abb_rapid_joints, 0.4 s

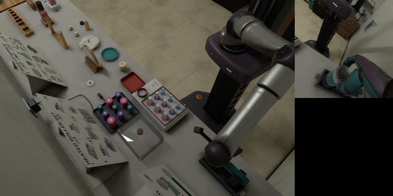R joints -63 67 -46 69 -126 -99 7, 399 340 181, 0 0 -100, -100 -10 0, 51, tips 14 13 124, 24 80 125, 6 79 125, -10 43 56, -22 42 51. Torso joints 781. Base. Camera 799 440 1067, -27 -45 -85, -84 54 -2
MoveAbsJ [-62.9,67.3,-45.8,68.9,-126.4,-98.9,7.4], vmax, fine, tool0;
g_MoveTo 51.3;
Set_thumb [14.4,12.9,124.5];
Set_index [23.8,79.6,125.3];
Set_middle [6.3,78.9,125.3];
Set_ring [-10.1,43.3,55.8];
Set_little [-22.2,41.9,50.5];
Set_torso [781.0];
Set_base [0.0,0.0,0.0];

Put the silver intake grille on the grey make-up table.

MoveAbsJ [-64.4,67.6,-45.9,66.1,-133.1,-101.1,-1.3], vmax, fine, tool0;
g_MoveTo 36.3;
Set_thumb [16.5,38.0,119.9];
Set_index [21.8,66.5,123.3];
Set_middle [6.3,65.9,122.3];
Set_ring [-10.2,43.1,56.0];
Set_little [-21.5,41.8,51.2];
Set_base [-0.2,-0.2,0.0];
